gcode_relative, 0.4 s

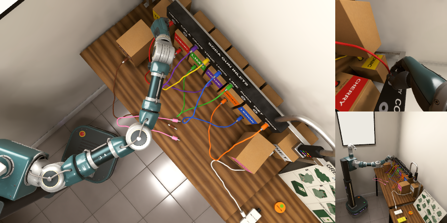R 779 -351 278, 63 -32 -70, 45 89 1, 0, tips 20 49 120, 18 66 126, 6 45 63, -10 43 56, -22 42 51. Base. Camera 343 -492 1338, 8 2 -100, 33 -94 1

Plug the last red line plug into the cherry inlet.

G91 G1 X-8.0 Y16.2 Z-1.7 A0.2 B0.1 C0.0 S0.0
M100 (base) 0.6 -0.5 -0.1
